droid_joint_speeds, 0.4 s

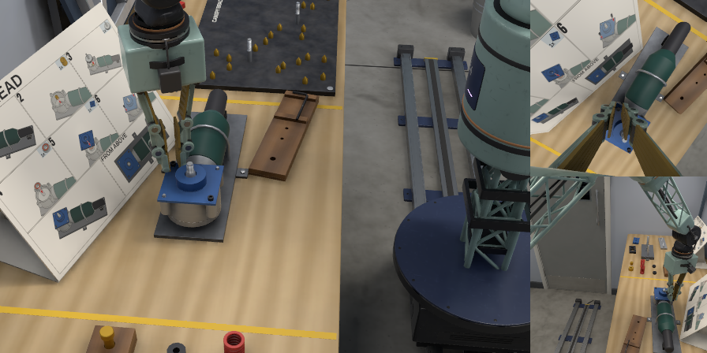R joints -35 46 92 0 42 102, 730 484 105, 0 0 -100, -92 -39 0, 15. Torso joints 164. Camera 485 1420 889, 7 -75 -66, -100 -9 0

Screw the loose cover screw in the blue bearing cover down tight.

[0.00, 0.00, 0.00, 0.01, 0.00, -1.52, 0.91, 0.000]
